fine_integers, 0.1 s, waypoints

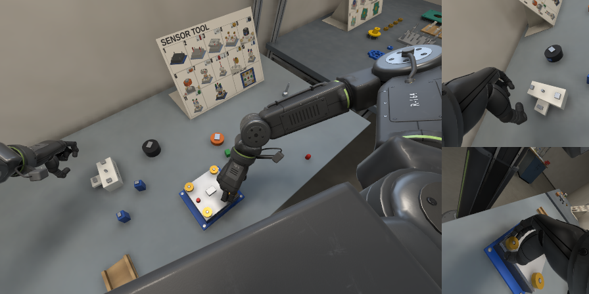R 271 -133 63, 1 -1 -100, -56 83 -2, 33, tips 12 17 104, 20 63 105, 6 62 105, -8 35 51, -18 34 47. L 492 256 132, 0 0 -100, -92 40 0, 20, tips 14 -17 90, 14 -62 92, 5 -36 62, -8 -34 55, -18 -32 50. Base. Head -23 57. Camera 117 -27 584, 50 -21 -84, -39 -92 0
27138,-13297,6285,-9204,29939,-208,3299,1248,1684,10423,1991,6275,10483,554,6212,10516,-805,3515,5094,-1826,3358,4669,49151,25642,13174,-17197,26280,-6,1963,1366,-1690,9010,1386,-6199,9159,531,-3627,6205,-850,-3401,5523,-1803,-3235,4964,0,0,0,-3987,9983

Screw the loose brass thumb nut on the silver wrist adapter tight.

27065,-13176,6390,-17693,25899,-62,3349,1254,1647,10424,1968,6210,10546,555,6224,10509,-805,3515,5294,-1814,3367,4758,49142,25674,13164,-17197,26285,-18,2025,1364,-1609,9065,1456,-6182,9126,532,-3628,6215,-857,-3397,5499,-1746,-3240,4903,42,57,-9,-3983,9983
